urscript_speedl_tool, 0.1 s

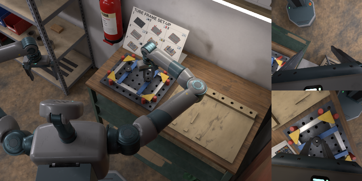R 46 1407 1053, 0 100 0, -96 0 -29, 41. L -541 1272 966, 0 100 0, -100 0 -2, 128. Base. Camera 1510, -2 82 56, 100 2 0

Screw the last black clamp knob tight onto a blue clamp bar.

speedl(in_tool([0.000, 0.000, 0.000, 0.00, 0.00, 0.00]), a=5) # right
rq_move(193) # right
speedl(in_tool([0.000, 0.000, 0.000, 0.00, 0.00, 0.00]), a=5) # left
rq_move(0) # left
set_base([0.000, 0.000, 0.00])
